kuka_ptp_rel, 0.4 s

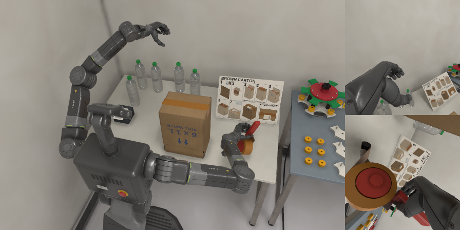R joints 40 72 -63 96 -6 -44 13, 531 -545 950, 43 -83 -35, 86 50 -14, 16, tips 16 29 124, 22 62 125, 5 59 125, -12 56 119, -27 56 109. L joints 126 9 -82 52 87 -61 52, 603 -52 1477, 31 -48 -82, -92 6 -38, 58, tips 15 -10 124, 21 -83 125, 4 -84 125, -12 -85 121, -27 -83 111. Torso joints 357. Base. Camera -554 -508 2228, 64 25 -73, 30 -95 -7

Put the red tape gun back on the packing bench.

R: PTP_REL {A1 1.74, A2 -5.97, A3 1.68, A4 -4.29, A5 9.20, A6 -9.92, A7 1.56}
R: GRIP(1.3)
R: SET_thumb({thumb_x 0.2, thumb_y -0.1, thumb_z 1.4})
R: SET_index({index_x -0.8, index_y -1.4, index_z 0.0})
R: SET_ring({ring_x 0.5, ring_y 1.0, ring_z -0.4})
L: GRIP(58.2)
